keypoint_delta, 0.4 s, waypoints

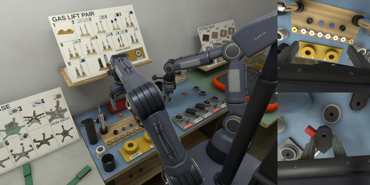R 147 668 902, -6 100 1, 0 -1 100, 35. L -96 544 711, 0 100 0, 77 0 64, 110. Base. Camera 1507, -2 56 83, 100 4 0

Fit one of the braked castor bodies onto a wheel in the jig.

R566489381505500508524500488 L500500500500500500500500500 B500500500
